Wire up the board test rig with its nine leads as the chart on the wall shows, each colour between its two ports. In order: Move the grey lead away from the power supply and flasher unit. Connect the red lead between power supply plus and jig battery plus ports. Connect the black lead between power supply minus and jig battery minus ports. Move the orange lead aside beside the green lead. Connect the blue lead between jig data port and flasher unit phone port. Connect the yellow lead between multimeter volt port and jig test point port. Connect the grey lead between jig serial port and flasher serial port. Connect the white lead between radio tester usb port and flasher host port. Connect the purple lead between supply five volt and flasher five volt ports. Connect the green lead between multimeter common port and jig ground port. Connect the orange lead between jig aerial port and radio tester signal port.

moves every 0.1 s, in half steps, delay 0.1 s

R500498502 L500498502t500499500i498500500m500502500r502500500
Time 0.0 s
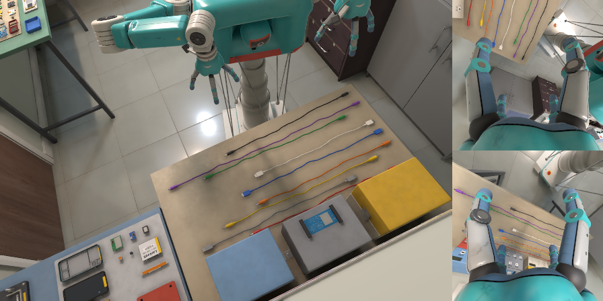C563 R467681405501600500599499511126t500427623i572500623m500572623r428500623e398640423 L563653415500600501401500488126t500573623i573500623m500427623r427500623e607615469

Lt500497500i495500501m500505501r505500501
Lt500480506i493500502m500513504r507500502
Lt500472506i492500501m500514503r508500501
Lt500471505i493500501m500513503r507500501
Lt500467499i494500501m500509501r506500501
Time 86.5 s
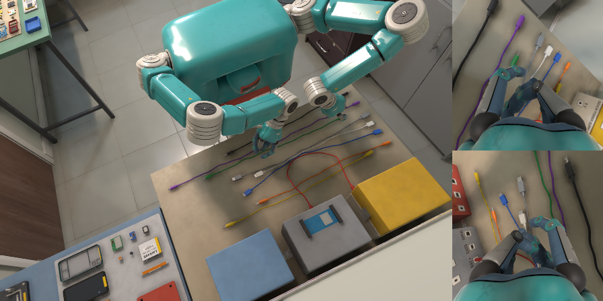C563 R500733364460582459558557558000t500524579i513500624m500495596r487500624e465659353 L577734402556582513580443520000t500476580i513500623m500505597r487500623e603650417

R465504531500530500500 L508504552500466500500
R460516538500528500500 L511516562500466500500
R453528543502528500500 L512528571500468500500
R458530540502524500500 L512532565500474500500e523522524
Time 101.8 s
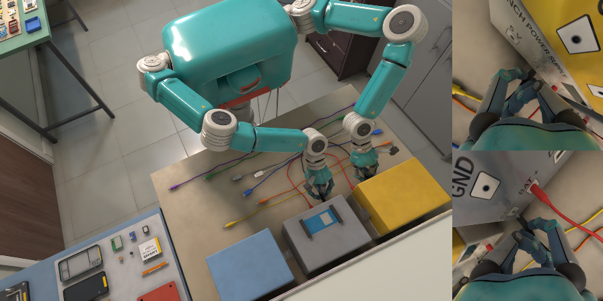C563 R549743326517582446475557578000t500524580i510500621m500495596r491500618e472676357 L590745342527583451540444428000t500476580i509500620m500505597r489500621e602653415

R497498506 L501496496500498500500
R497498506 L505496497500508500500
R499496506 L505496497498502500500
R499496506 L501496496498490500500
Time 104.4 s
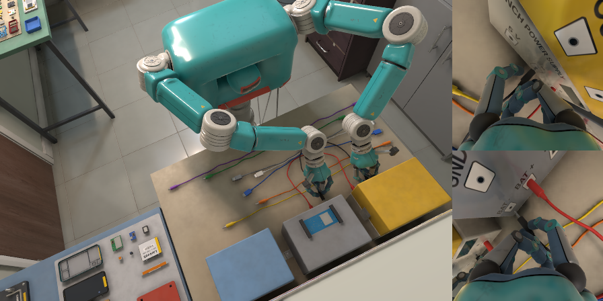C563 R549743328517582446474557578000t500524580i510500621m500495596r491500618e471675356 L590745342528583451542444429000t500476580i517500623m500505597r483500623e602653415

R503498490500502500500 L494498511498508500500
R503498490 L494498515498512500500
R503498492 L494500515498512500500
R503496494 L494500511498510500500
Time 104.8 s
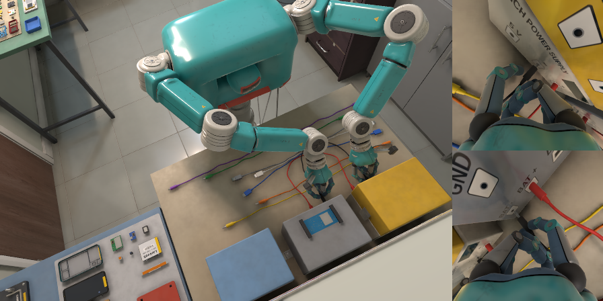C563 R549743327517582446475557579000t500524580i510500621m500495596r491500618e472676357 L589746343526582449539443427000t500476580i517500623m500505597r483500623e604653416

L497498508
R501496496500500500500 L497498506500502500500
hold
hold
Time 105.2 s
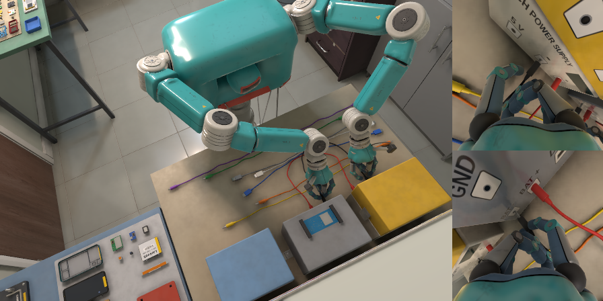C563 R550743326517583446475556579000t500524580i510500621m500495596r491500618e472676357 L588746345523582447534442426000t500476579i517500623m500505596r483500623e605653418

hold
Li493500500r507500500
hold
Li492500500r508500500
Li492500498r508500498
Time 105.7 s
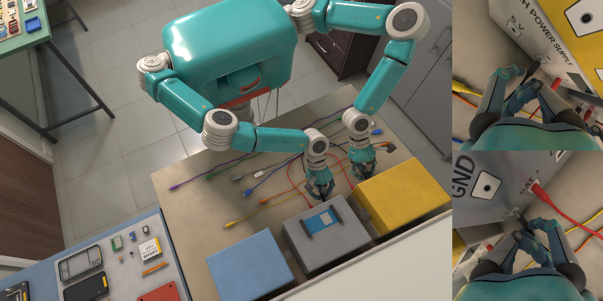C563 R550743326517583446475556579000t500524580i510500621m500495596r491500618e472676357 L588746345523582447534442426000t500476580i514500624m500505597r487500624e605653418

hold
Li495500499
Li492500498r506500498
Li489500496r509500497
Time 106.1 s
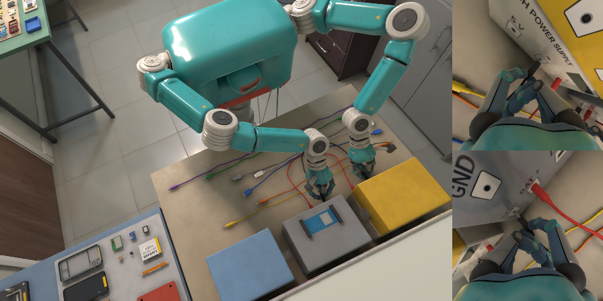C563 R550743326517583446475556579000t500524580i510500621m500495596r491500618e472676357 L588746345523582447534442426000t500476579i509500623m500505596r492500623e605653418

Li487500494r511500495
Li486500492r513500494
Lr515500491
Li487500492
hold
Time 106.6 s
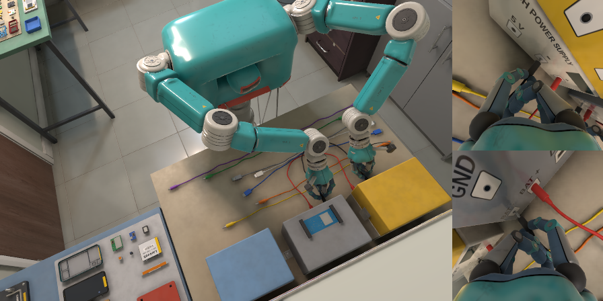C563 R550743326517583446475556579000t500524579i510500621m500495596r491500618e472676357 L588746345523582447534442426000t500476580i507500624m500505597r493500624e605653418

hold
hold
L500498498
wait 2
R498498498 L502496498
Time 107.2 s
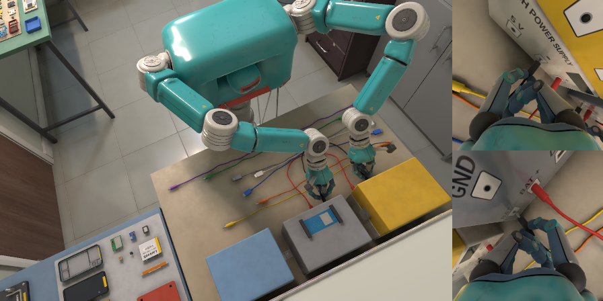C563 R550743326517583446475556579000t500524580i510500621m500495596r491500618e472676357 L588746345523582447534442426000t500476579i507500624m500505596r493500623e605653418

R498498500 L505496495
L506496489
R497496504 L506496485
R497498506 L509494483i496500497r503500498
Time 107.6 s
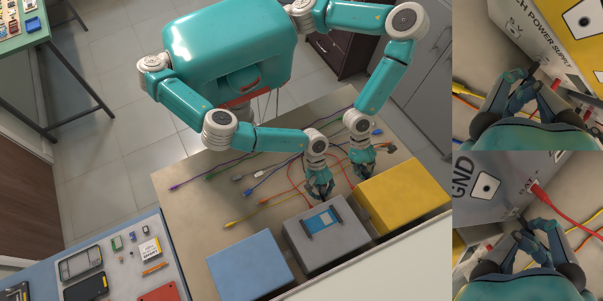C563 R549743326517583446475556579000t500524579i510500621m500495596r491500618e472676357 L589746345523582448534443425000t500476580i508500624m500505597r493500623e605653418

R499498504 L509494481i494500496r504500497
R499500504 L511496481i493500495r505500496
R499500504 L513498484i490500494r507500496
R497498504 L511498483i488500493r509500495
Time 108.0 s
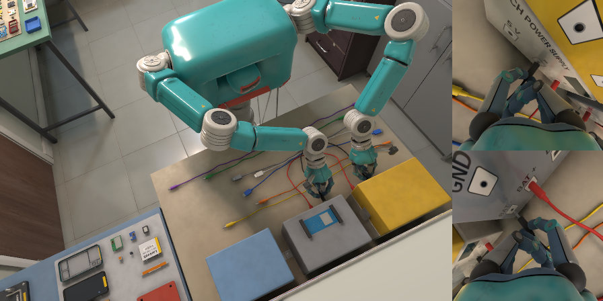C563 R549743327517582446475557579000t500524580i510500621m500495596r491500618e472676357 L589746343523582448534443425000t500476579i508500622m500505596r493500622e604653417

R497498504 L504500486498500498500i488500494r511500495
R499498504 L504498486
L502496486
R500500502 L504496486i495500500r503500500
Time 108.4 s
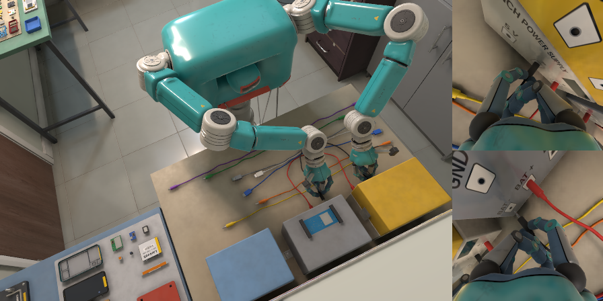C563 R548742328517582446475557579000t500524579i510500621m500495596r491500618e471675357 L589746343524582448534443425000t500476580i508500622m500505597r493500622e604653416

L508498487i493500499r505500500
Li492500499r506500499
Li490500497r508500498
Li488500494r510500495
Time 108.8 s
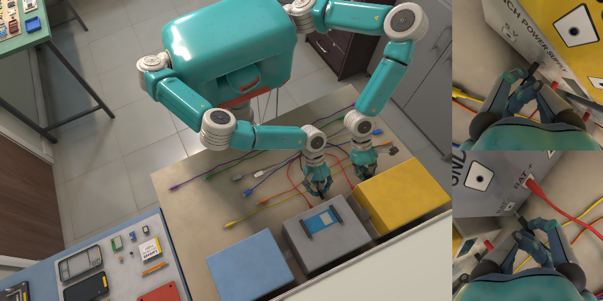C563 R548742329517582446475557579000t500524580i510500621m500495596r491500618e471675356 L589745343523582448534443425000t500476580i508500624m500505597r493500624e604653417

Li486500492r511500494
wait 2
R503500496
R503502494
hold
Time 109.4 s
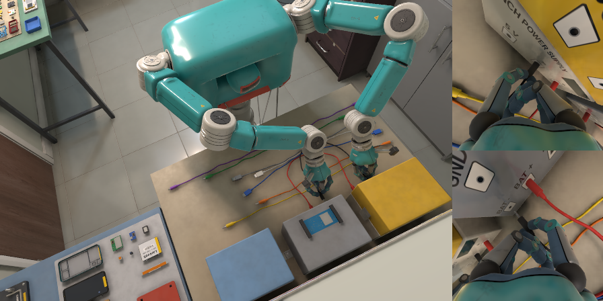C563 R548742329517582446475557579000t500524580i510500621m500495596r491500618e471675357 L589745343523582448534443425000t500476580i507500624m500505597r493500624e604653417

hold
R503502492500498500500 L505498491
R506502487500496500500 L503498494
R506502487 L503498496
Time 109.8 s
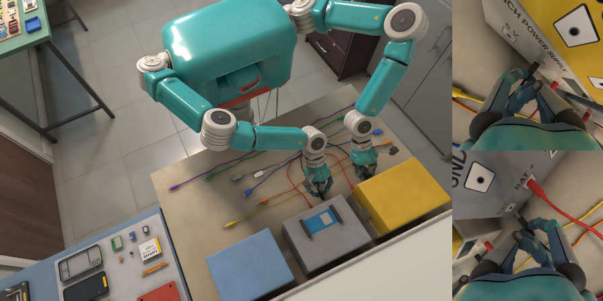C563 R549743328517582446475557578000t500524580i510500621m500495597r491500618e471676357 L589745343523582448534443425000t500476580i507500624m500505597r493500624e604653417

R503500490 L502498500
R503498492
R503496492500500500500 Li497500498r503500498
R501496492 L500500498i497500497r504500497
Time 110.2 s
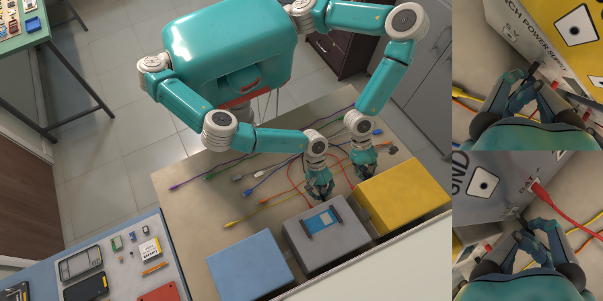C563 R550744326518583447473556578000t500524580i510500621m500495596r491500618e472677357 L589745343524582447534442426000t500476579i507500624m500505596r493500624e604653417

Lr504500497
Li495500496r505500496
Li492500495r507500495
Li500500498r496500499
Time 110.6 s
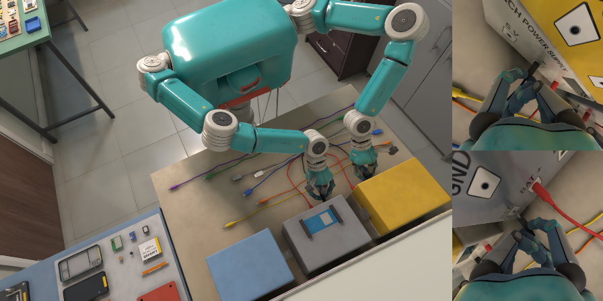C563 R550744326518583447473556578000t500524579i509500621m500495596r491500618e472677357 L589745343524582447534442426000t500476580i508500623m500505597r492500623e604653417

Li504500499r493500500
Li507500500r493500500
Li509500501r491500501
Li505500502r497500501
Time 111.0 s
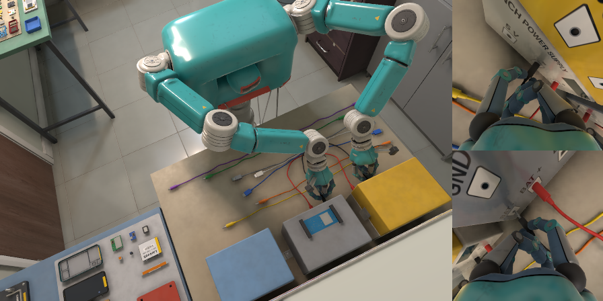C563 R550744326518583447473556578000t500524580i509500621m500495596r491500618e472677357 L590746343524581447534442426000t500476580i511500622m500505596r488500622e604653417

Li500500501r501500501
hold
hold
hold
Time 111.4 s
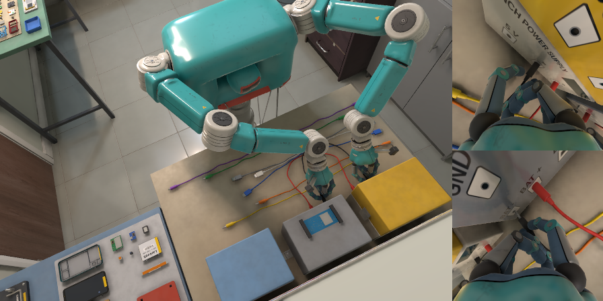C563 R550744326518583447473556578000t500524580i509500621m500495596r491500618e472677357 L589746343524582447534442426000t500476580i515500623m500505597r485500623e604653417

hold
R499496496e502490502
R496494499e500488500
R495494503e496494497
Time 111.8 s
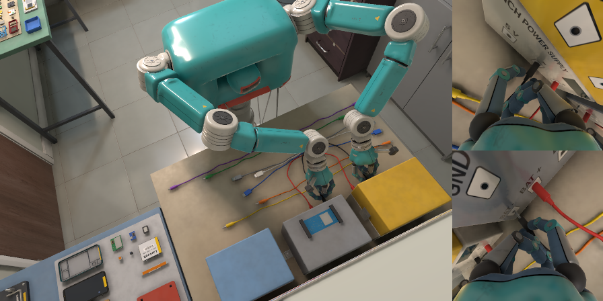C563 R550744326518583447473556578000t500524580i509500621m500495597r491500618e472676357 L589746343524582447534442426000t500476580i513500623m500505597r486500623e604653417

R495496507
R495496509
R497494510
R497494508
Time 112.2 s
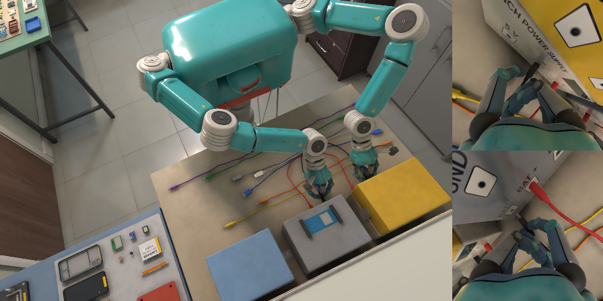C563 R549743327518583447473556578000t500524580i509500621m500495596r491500618e472675357 L590746343524582447534442426000t500476579i513500623m500505596r486500623e604653417

hold
R499496504
hold
hold
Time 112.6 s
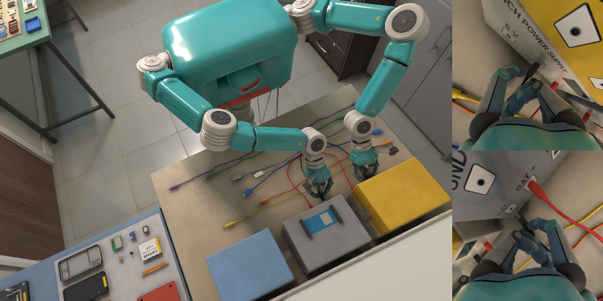C563 R549743328518583447473556578000t500524579i509500621m500495596r491500618e471675356 L590746343524582447534442426000t500476580i513500623m500505597r486500623e604653417

hold
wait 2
R497496504
R497494506
hold
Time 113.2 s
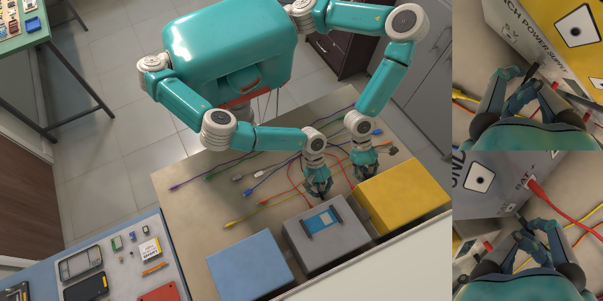C563 R549743328518583447473556578000t500524580i509500621m500495596r491500618e471674356 L590746343524582447534442426000t500476579i513500623m500505596r486500623e604653417

hold
R501496496
R501494492
R501494492500498500500
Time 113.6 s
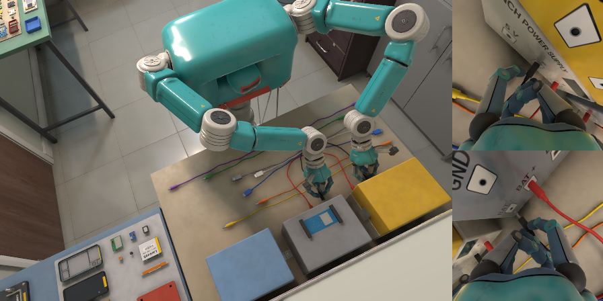C563 R549743328518583447473556578000t500524579i509500621m500495596r491500618e471674356 L590746343524582447534442426000t500476580i513500623m500505597r486500623e604653417

R503494492
R503496492
R503498496
R501496496
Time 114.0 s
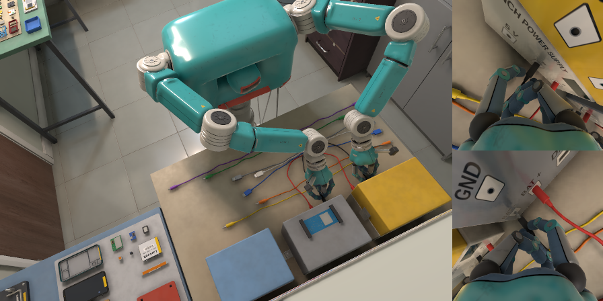C563 R549742326518583447473556578000t500524580i509500621m500495597r491500618e471675356 L590746343524582447534442426000t500476580i513500623m500505596r486500623e604653417

hold
hold
R501498496
hold
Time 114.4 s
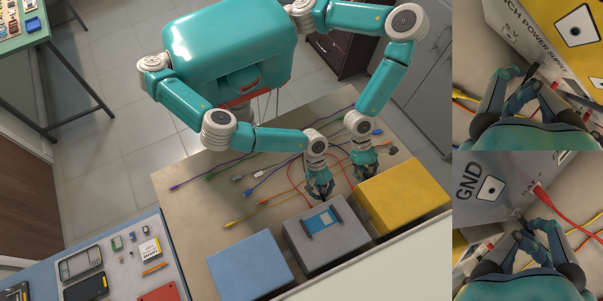C563 R550742326518583447473556578000t500524579i509500621m500495596r491500618e471675357 L589746343524582447534442426000t500476580i513500623m500505597r486500623e604653417

hold
R498498498
R498498502
R497498506
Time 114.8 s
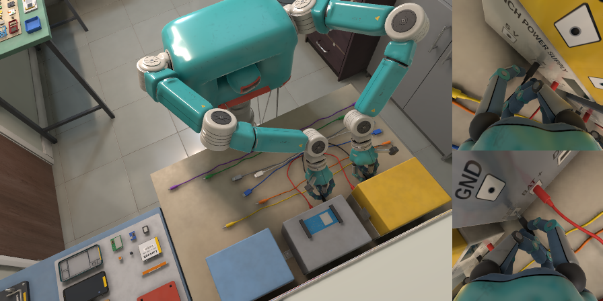C563 R550742326518583447473556578000t500524580i509500621m500495597r491500618e472675357 L589746343524582447534442426000t500476580i513500623m500505597r486500623e604653417

R497498510
R496498512
R497498510
R497498508
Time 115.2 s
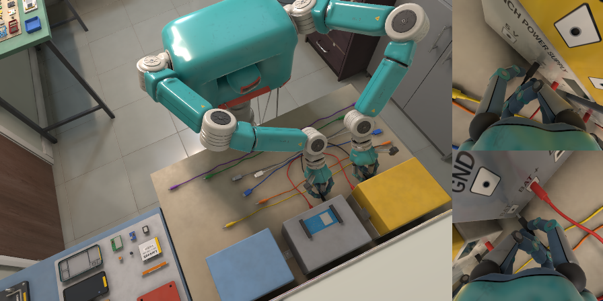C563 R549742327518583447473556578000t500524580i509500621m500495596r491500618e471675356 L589746343524582447534442426000t500476579i513500623m500505596r486500623e604653417

R497498506
R499498504
hold
hold
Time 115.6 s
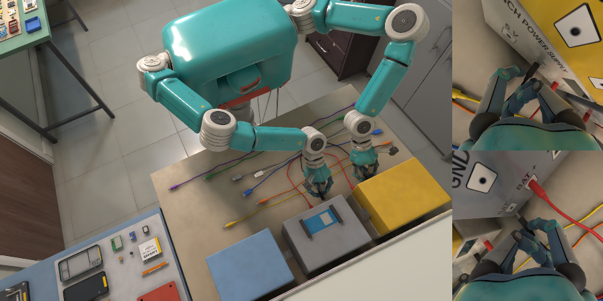C563 R549743328518583447473556578000t500524579i509500621m500495596r491500618e471674356 L589746343524582447534442426000t500476580i513500623m500505597r486500623e604653417

hold
R500498498500502500500
R503500496500506500500
R505502495502506500500
R505500493
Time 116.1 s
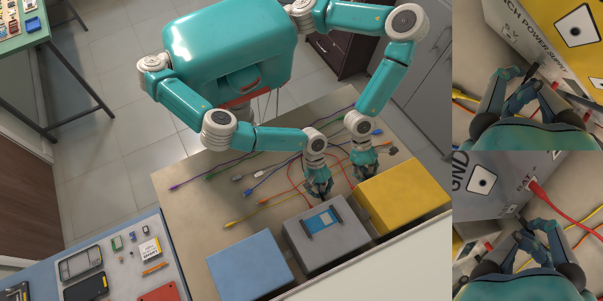C563 R549743327517583446474556579000t500524580i509500621m500495596r491500618e472675357 L589746343524582447534442426000t500476579i513500623m500505596r486500623e604653417

R503498492500502500500
R503498496
R500498498
R501498496
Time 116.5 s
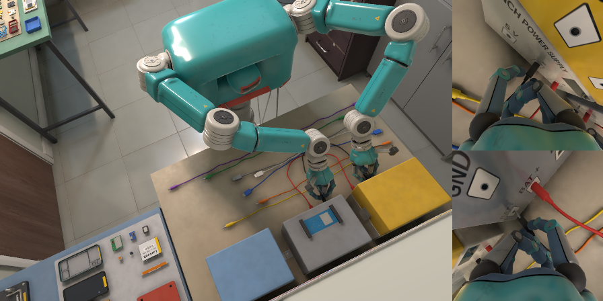C563 R550743326516583447476555580000t500524579i509500621m500495596r491500618e473677358 L589746343524582447534442426000t500476580i513500623m500505597r486500623e604653417

hold
hold
hold
R498496500
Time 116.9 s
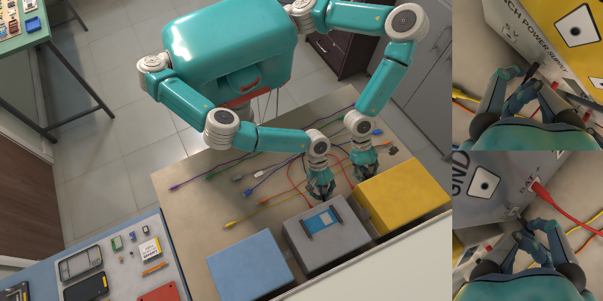C563 R550744326516583447475555580000t500524580i509500620m500495597r491500618e473677358 L589746343524582447534442426000t500476580i513500623m500505596r486500623e604653417

R496494501
R495494505
R495494509
R494494511
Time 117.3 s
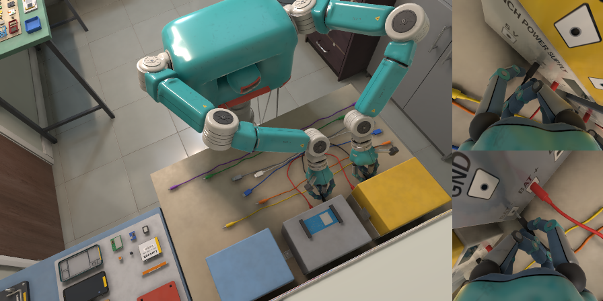C563 R550743326516583447476556579000t500524580i509500620m500495596r491500618e473676358 L590746343524582447534442426000t500476580i513500623m500505597r486500623e604653417

R495494509
R497494506
R499496506
hold
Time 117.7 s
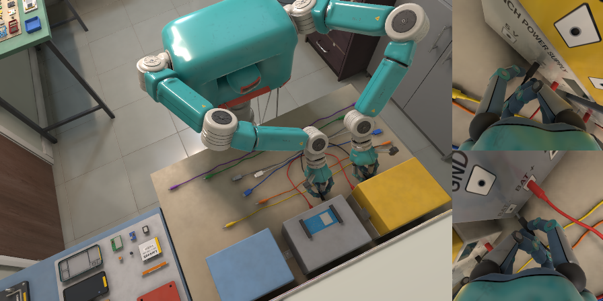C563 R549743328516583447476556579000t500524580i509500620m500495596r491500618e472675357 L590746343524582447534442426000t500476580i513500623m500505597r486500623e604653417

hold
hold
R501496494500494500500
R501498490500490500500
R501498490500492500500
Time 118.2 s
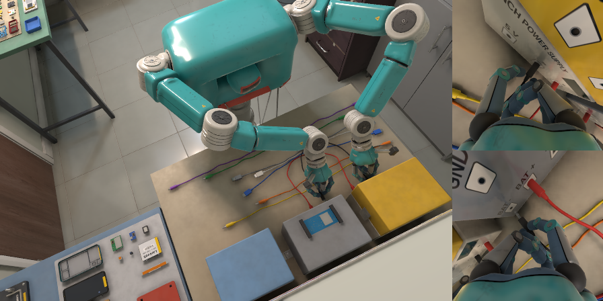C563 R549743328517583447474556579000t500524580i509500620m500495596r491500618e472675357 L590746343524582447534442426000t500476579i513500623m500505596r486500623e604653417

R503498492
R503496494
R500498498
R500498500
